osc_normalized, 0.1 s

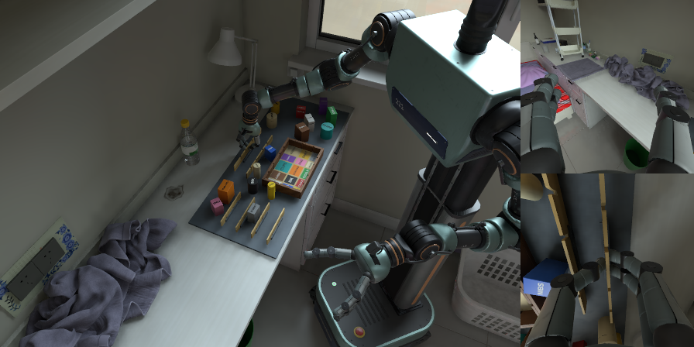R 402 -548 55, 6 -6 -100, 70 -71 9, 0, tips 0 -8 145, 12 7 146, -12 7 146. L 482 247 396, 98 0 -19, 0 -100 0, 126, tips 0 75 145, 12 -74 147, -12 -74 147. Base. Camera 743 589 1210, -22 -63 -74, -94 34 -1

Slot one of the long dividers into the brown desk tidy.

[-0.005, 0.004, 0.099, -0.001, 0.000, 0.034, 0.99, 0.000, 0.000, 0.000, 0.000, 0.000, 0.000, 0.000, 0.000, 0.000, 0.000, 0.000, 0.000, 0.000, 0.000, 0.000, -1.00, 0.000, 0.000, 0.000, 0.000, 0.000, 0.000, 0.000, 0.000, 0.000, 0.000, 0.000, 0.000]
